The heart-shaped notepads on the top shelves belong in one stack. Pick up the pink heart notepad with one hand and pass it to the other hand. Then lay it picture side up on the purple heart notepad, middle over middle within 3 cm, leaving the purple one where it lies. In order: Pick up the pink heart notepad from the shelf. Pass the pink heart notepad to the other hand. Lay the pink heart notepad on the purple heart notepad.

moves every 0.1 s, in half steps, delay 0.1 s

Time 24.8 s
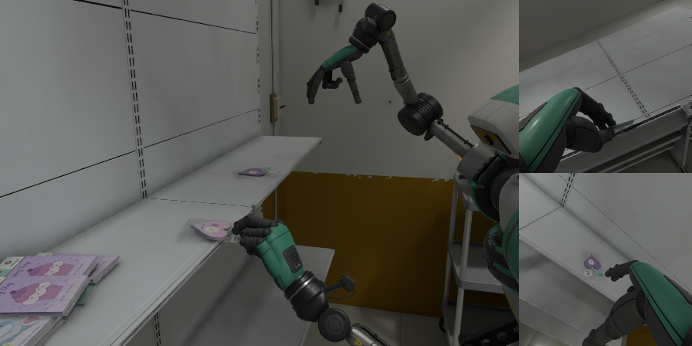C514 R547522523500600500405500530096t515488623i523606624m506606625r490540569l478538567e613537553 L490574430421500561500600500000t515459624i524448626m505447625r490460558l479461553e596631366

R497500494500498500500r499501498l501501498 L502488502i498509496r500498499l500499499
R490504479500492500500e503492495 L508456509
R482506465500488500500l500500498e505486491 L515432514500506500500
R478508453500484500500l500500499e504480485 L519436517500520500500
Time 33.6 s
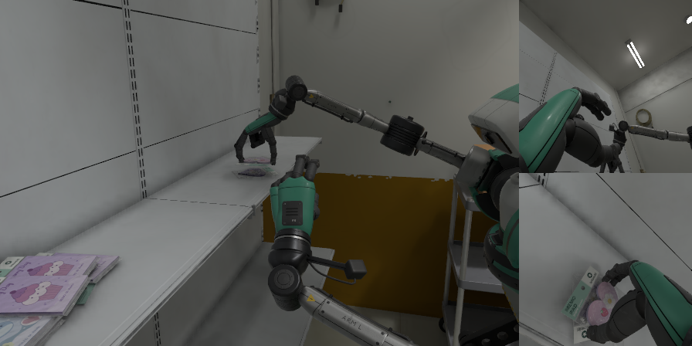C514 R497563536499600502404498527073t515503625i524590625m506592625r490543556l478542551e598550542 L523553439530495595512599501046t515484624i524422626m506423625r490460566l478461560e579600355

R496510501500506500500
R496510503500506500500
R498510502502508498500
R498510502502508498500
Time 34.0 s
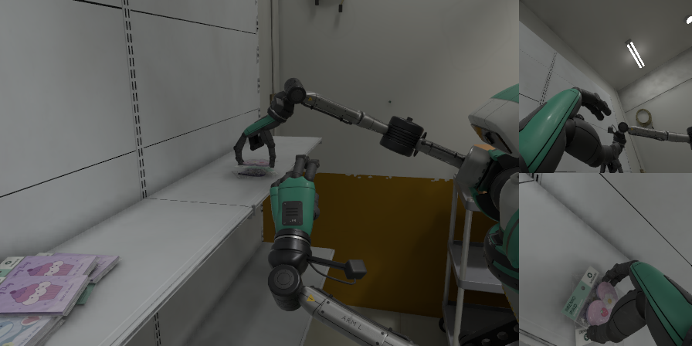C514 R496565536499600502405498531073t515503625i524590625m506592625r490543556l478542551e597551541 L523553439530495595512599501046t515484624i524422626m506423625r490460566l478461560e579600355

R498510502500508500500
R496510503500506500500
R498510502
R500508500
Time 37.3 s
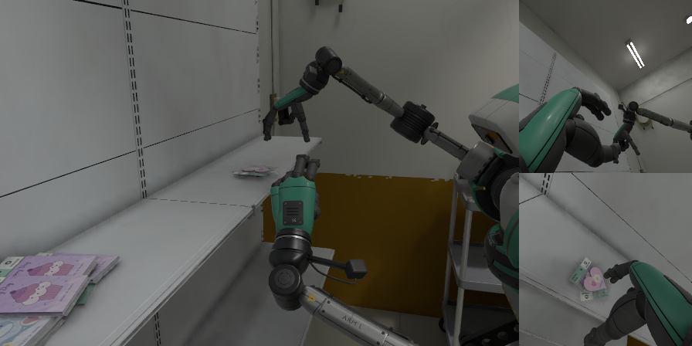C514 R517547530499600503407499536094t514492624i524601625m506601626r490540565l479539559e607542550 L524553439530495595512599501046t515484624i524422626m506423625r490460566l478461560e579600355

hold
hold
hold
hold
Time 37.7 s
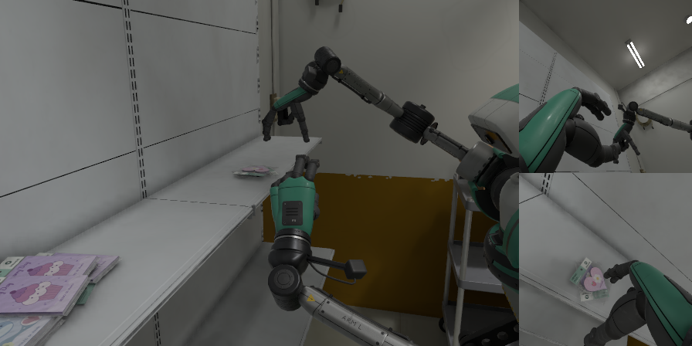C514 R517547530500600503407499536094t514492624i524601625m506601626r490540566l479539560e607542550 L523553439530495595512599501046t515484624i524422626m506423625r490460566l478461560e579600355

hold
hold
hold
hold
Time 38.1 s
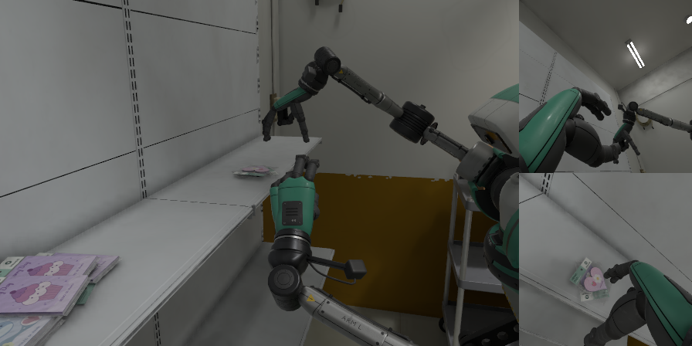C514 R517547530500600503407499536094t514492624i524601625m506601626r490540566l479539560e607542550 L523553439530495595512599501046t515484624i524422626m506423625r490460566l478461560e579600355

hold
hold
hold
hold
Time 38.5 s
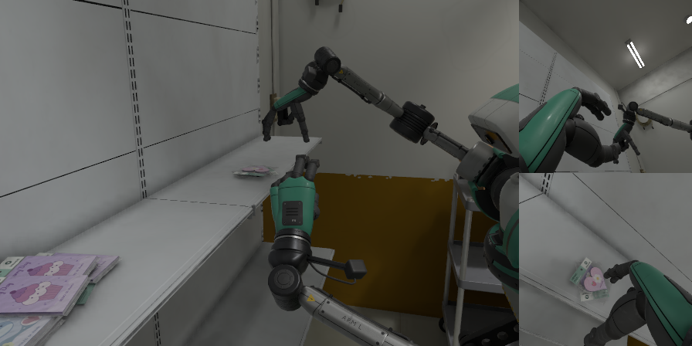C514 R517547530500600503407499536094t514492624i524601625m506601626r490540566l479539560e607542550 L523553439530495595512599501046t515484624i524422626m506423625r490460566l478461560e579600355

done
